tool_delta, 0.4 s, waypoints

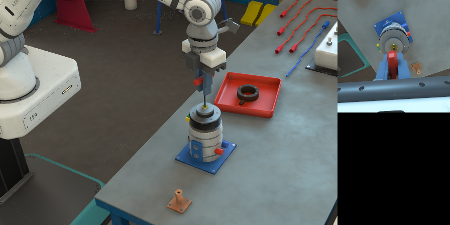R 43 750 1061, 0 100 0, 62 0 -78, 13. Camera 971, -4 61 79, 100 6 0

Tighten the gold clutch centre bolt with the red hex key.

R500500497500499582488
